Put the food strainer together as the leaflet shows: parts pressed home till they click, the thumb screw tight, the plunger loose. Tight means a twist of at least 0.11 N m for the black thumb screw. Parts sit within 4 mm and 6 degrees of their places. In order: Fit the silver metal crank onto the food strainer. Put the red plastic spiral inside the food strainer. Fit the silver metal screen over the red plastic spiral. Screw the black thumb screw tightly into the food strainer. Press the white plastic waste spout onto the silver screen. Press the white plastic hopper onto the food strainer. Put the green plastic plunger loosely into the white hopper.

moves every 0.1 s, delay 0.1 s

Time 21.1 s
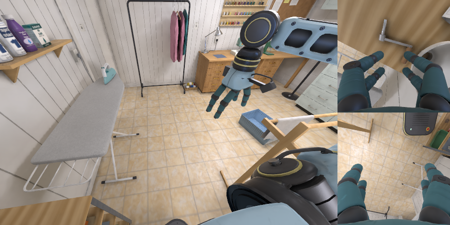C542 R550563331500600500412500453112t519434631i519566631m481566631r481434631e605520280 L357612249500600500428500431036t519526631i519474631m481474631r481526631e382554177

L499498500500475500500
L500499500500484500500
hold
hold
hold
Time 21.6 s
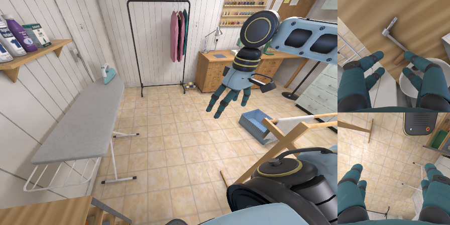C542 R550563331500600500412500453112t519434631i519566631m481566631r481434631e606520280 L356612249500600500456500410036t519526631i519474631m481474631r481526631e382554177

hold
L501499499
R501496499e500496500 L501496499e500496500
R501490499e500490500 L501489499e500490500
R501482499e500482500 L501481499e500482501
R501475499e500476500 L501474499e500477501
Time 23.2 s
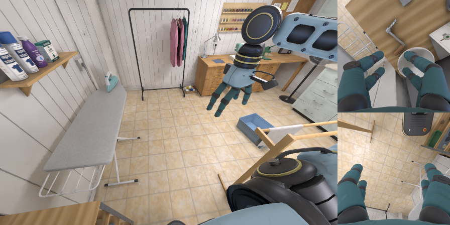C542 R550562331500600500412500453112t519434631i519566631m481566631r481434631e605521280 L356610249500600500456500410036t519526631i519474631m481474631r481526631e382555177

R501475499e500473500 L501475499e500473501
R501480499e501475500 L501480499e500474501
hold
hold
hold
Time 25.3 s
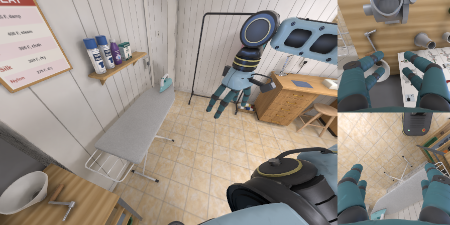C542 R550564331500600500412500453112t519434631i519566631m481566631r481434631e605520280 L356612250500600500456500410036t519526631i519474631m481474631r481526631e381554177

B523472569
B521475563
B518478556
B515481548
B512484538
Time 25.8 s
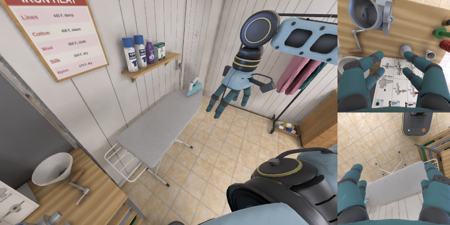C542 R550564331500600500412500453112t519434631i519566631m481566631r481434631e605520279 L356612249500600500456500410036t519526631i519474631m481474631r481526631e381554176

B509488528
B506492518
B503497508
hold
hold
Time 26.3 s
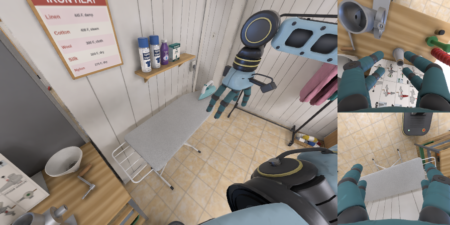C542 R550564331500600500412500453112t519434631i519566631m481566631r481434631e605520279 L356611249500600500456500410036t519526631i519474631m481474631r481526631e381554176

hold
hold
hold
L504503505
L507507511
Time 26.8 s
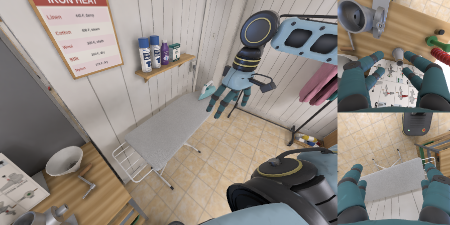C542 R550563331500600500412500453112t519434631i519566631m481566631r481434631e606520280 L356612250500600500456500410036t519526631i519474631m481474631r481526631e382554177

L511513520
L515520529
L520527540
L525534549
L527538554
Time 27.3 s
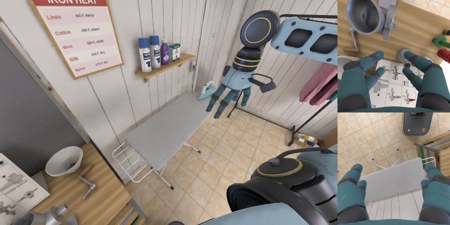C542 R550563331500600500412500453112t519434631i519566631m481566631r481434631e606520280 L361618259500600500456500410036t519526631i519474631m481474631r481526631e379555185

L527541557
L527543557
L527545555
L527547552
L528549548e512522555
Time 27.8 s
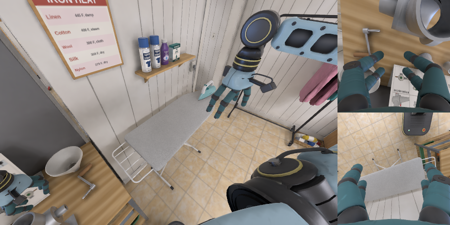C542 R550563331500600500412500453112t519434631i519566631m481566631r481434631e606520279 L372636282501600499456499410036t519526631i519474631m481474631r481526631e376563208

L529553543
L527555538
L522553531501500501500
L515548524
L508537515
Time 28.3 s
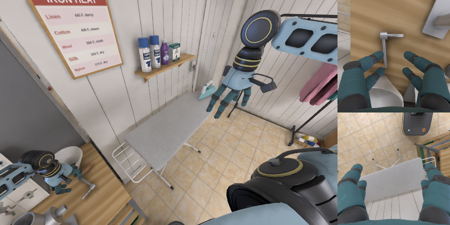C542 R550563331500600500412500453112t519434631i519566631m481566631r481434631e606520279 L383658301501600499456499410036t519526631i519474631m481474631r481526631e383574230

L503526507
L501515502
hold
hold
hold
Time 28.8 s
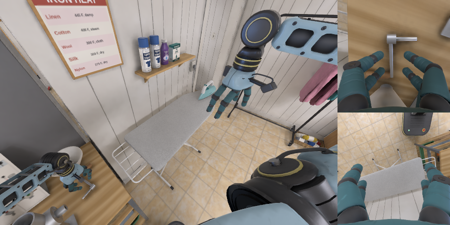C542 R550563331500600500412500453112t519434631i519566631m481566631r481434631e606520279 L385669305500600500457500410036t519526631i519474631m481474631r481526631e389580236

hold
L498501502
L496504505501499500500
L495510507
L496516506
L498522503500499500500
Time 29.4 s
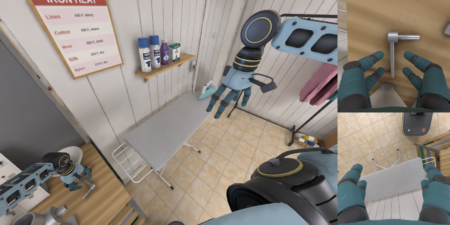C542 R550563331500600500412500453112t519434631i519566631m481566631r481434631e606520279 L384671307500600500457500410036t519526631i519474631m481474631r481526631e390581238

L500526500
L500523499
L500518498
L500510498
hold
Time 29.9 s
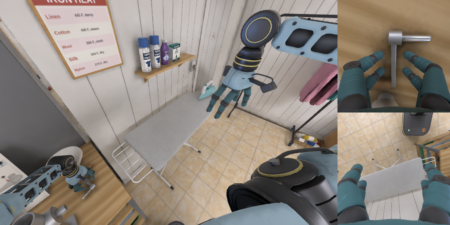C542 R550563331500600500412500453112t519434631i519566631m481566631r481434631e605520279 L383680307500600500458500409036t519526631i519474631m481474631r481526631e396586243

hold
L500500499
hold
hold
hold
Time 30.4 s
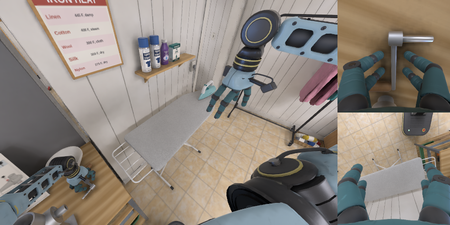C542 R550563331500600500412500453112t519434631i519566631m481566631r481434631e606520279 L383681308500600500458500409036t519526631i519474631m481474631r481526631e397587243

Lt500494500i500505500m500505500r500495500
hold
Lr500495500
Lt500494500i500505500m500505500r500495500
Lt500494500i500505500m500505500r500495500
Lt500494500i500505500m500505500r500495500
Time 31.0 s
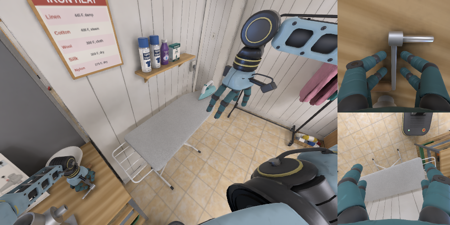C542 R550563331500600500412500453112t519434631i519566631m481566631r481434631e606520279 L383681308500600500458500409023t519519631i519479631m481479631r481520631e397587243

Lt500494500i500505500m500505500r500495500
Lt500494500i500505500m500505500r500495500
Lt500494500i500505500m500505500r500495500
Lt500499500i500505500m500505500r500495500
Li500505500m500505500r500495500
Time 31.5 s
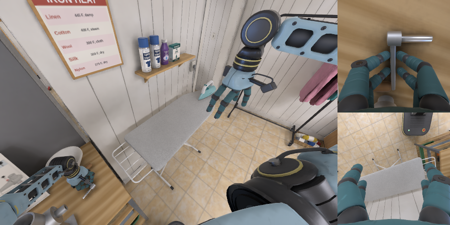C542 R550563331500600500412500453112t519434631i519566631m481566631r481434631e606520279 L383681308500600500458500409008t519510632i519486631m481486631r481513631e397587243

Li500499500m500499500r500495500
Lt500497499i500502499m500501499r500498499
Lt500482491i500523488m500522488r500477487
Lt500470481i500541470m500541470r500461469
Lt500464472i500548453m500548453r500454453
Lt500466473m500547454r500455454
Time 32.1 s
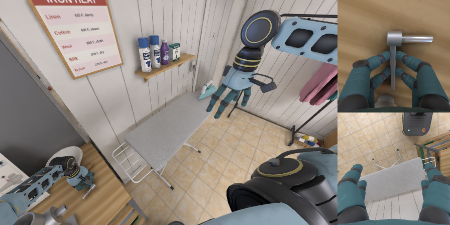C542 R550563331500600500412500453112t519434631i519566631m481566631r481434631e606520279 L383682307500600500458500409004t519508630i519489631m481489630r481509630e397587243

Lt500466474r500455455
hold
hold
L500495499
L502490499
L508487501500501500500
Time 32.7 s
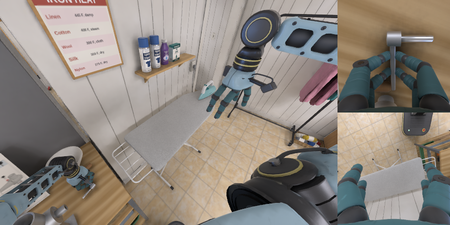C542 R550563331500600500412500453112t519434631i519566631m481566631r481434631e606520279 L383681308500600500458500409002t519508630i519489630m481490630r481508630e397586243

L517485502500503500500
L528476503499506499500
L535467501498508498500
L536457496497510496500
L532451490497512495500
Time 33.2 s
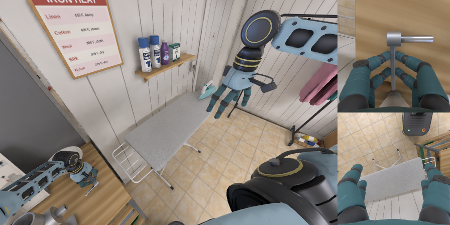C542 R550563331500600500412500453112t519434631i519566631m481566631r481434631e606520279 L393672309501600499452499412002t519508630i519489630m481490630r481508630e393582241

L524447482495514492500
L516448475494515490500
L508455472492513489500
L501465473492510488500
L498478479493506490500
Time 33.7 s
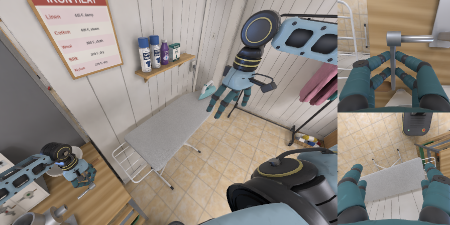C542 R550563331500600500412500453112t519434631i519566631m481566631r481434631e606520279 L401652300512599490436500423002t519508630i519489630m481490630r481508630e385574234

L496488486494503493500
L497495493496501496500
L498498496498500498500
hold
Lt500467475i500547453r500455456
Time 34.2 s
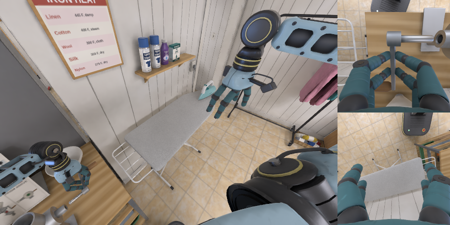C542 R550563331500600500412500453112t519434631i519566631m481566631r481434631e606520279 L400647296519597483433500425002t519508630i519489630m481490630r481508630e384572232

hold
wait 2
L499500498501501499500
L498501496502501499500
L494501492502501499500
L490500488
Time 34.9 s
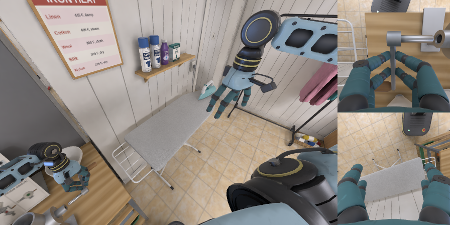C542 R550563331500600500412500453112t519434631i519566631m481566631r481434631e606520279 L400648295520597484433501426002t519508630i519489630m481490630r481508630e383572231

L486499483
L482499479
L482499478e492492483
L483499479e493492484
L485499482500501500500e495495487
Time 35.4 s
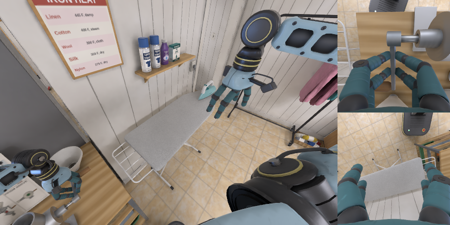C542 R550563331500600500412500453112t519434631i519566631m481566631r481434631e606520279 L393648288520597485433502426002t519508630i519489630m481490630r481508630e381571225

L488499485500502499500
L490499487500504499500
L492499489501505499500
L493500491t500468476i500548452m500546453
hold
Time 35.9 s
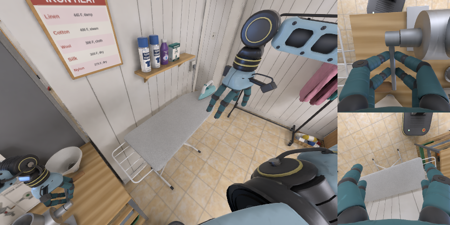C542 R550564331500600500412500453112t519434631i519566631m481566631r481434631e605520278 L389648283521597485430504429002t519506629i519488631m481490630r481508630e378569219

hold
Lt499470477i500549451
L494500492t499468475i500549453m500546454r500455455
hold
L496500495499500501500
L501500499499497501500
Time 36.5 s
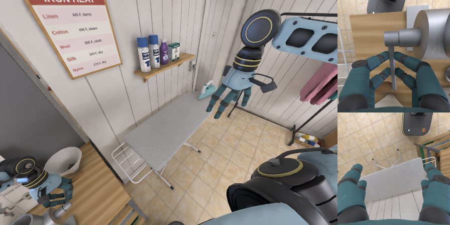C542 R549564330500600500412500453112t519434631i519566631m481566631r481434631e604520278 L388648283521597485430504429002t518506629i519487631m481489630r481508630e377569217

L502500501498496501500
L502500501499497501500
hold
hold
hold
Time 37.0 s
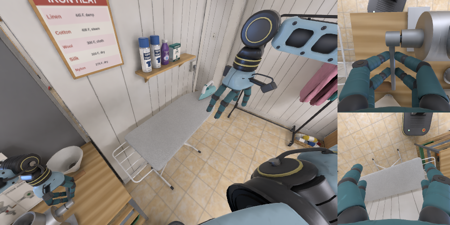C542 R550563331500600500412500453112t519434631i519566631m481566631r481434631e606520279 L390648285521597485432503426002t518506629i519488631m481489630r481508630e379570221

hold
hold
hold
L502499501
L504499503
hold
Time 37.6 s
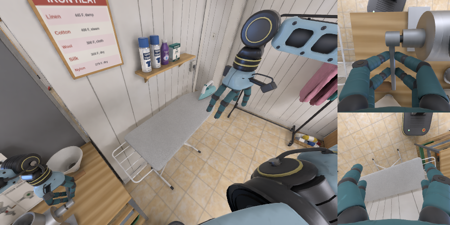C542 R550563331500600500412500453112t519434631i519566631m481566631r481434631e606520279 L391648285521597484432503426002t518506629i519488631m481489630r481508630e379570221

hold
L501499500
hold
hold
L499498497501501500500
L498498496501502499500
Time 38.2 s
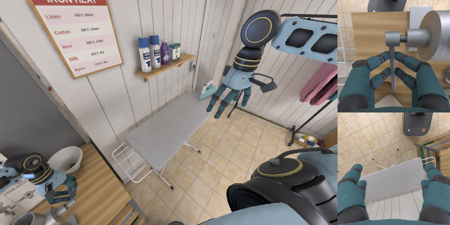C542 R550563331500600500412500453112t519434631i519566631m481566631r481434631e606520279 L391648286521597484432502426002t518506629i519488631m481489630r481508630e380570222

L496498493501503499500
L494498490501504499500
L492498489501505500500
L492499490501506500500
L492499490
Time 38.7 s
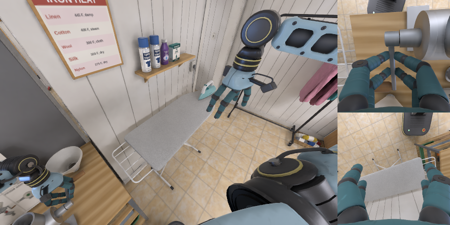C542 R550563331500600500412500453112t519434631i519566631m481566631r481434631e605520279 L390648284521597485430505429002t518506629i519487631m481489630r481508630e379569219

hold
hold
hold
hold
hold
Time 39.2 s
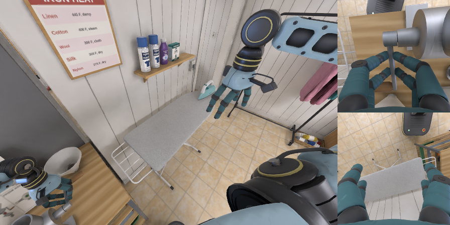C542 R549564330500600500412500453112t519434631i519566631m481566631r481434631e605520277 L388648282521597485428505431002t518504629i519486631m481489630r481508630e377569216

L498499496499498501500
L501499500498495501500
L502499500
L501499500
hold
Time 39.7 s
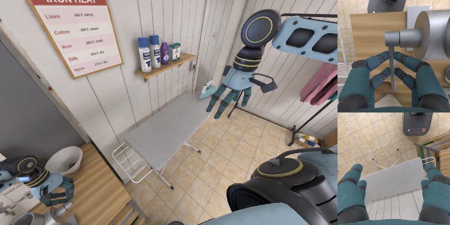C542 R550563330500600500412500453112t519434631i519566631m481566631r481434631e606520279 L390648284521597485431504428002t518506629i519487631m481489630r481507630e379570219

hold
L500499498
L499499497500500500500
hold
hold
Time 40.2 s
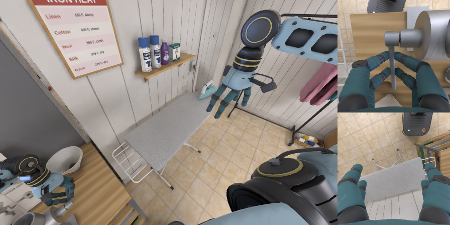C542 R550563331500600500412500453112t519434631i519566631m481566631r481434631e606520279 L390648284521597485431504428002t518506629i519487631m481489630r481508630e379570219

L500499498
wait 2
L499499497i500549454
L498498496499501501500
L497498495500502501500
L496498494500504501500
L493498492500505500500
L491498490500506500500
